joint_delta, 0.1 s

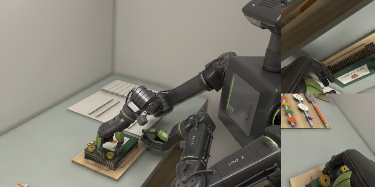R joints 45 21 -46 113 22 -99 53, 493 -74 916, 0 5 -100, 100 1 0, 21, tips 12 28 124, 24 65 125, 7 62 125, -9 40 60, -21 39 55. L joints 61 6 -97 124 8 -86 -95, 359 -142 938, 82 -57 0, 6 10 99, 14, tips 15 -32 124, 24 -61 125, 6 -61 125, -10 -40 66, -22 -40 59. Torso joints 412. Base. Camera 567 738 1528, -18 -89 -42, -98 17 7

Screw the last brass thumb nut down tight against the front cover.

R504554515492629622317501t502501500i500502500m500502500r500500500l500500500 L500499500500500500500501t500500500i500500500m500500499r500500500l500500500 B500500500
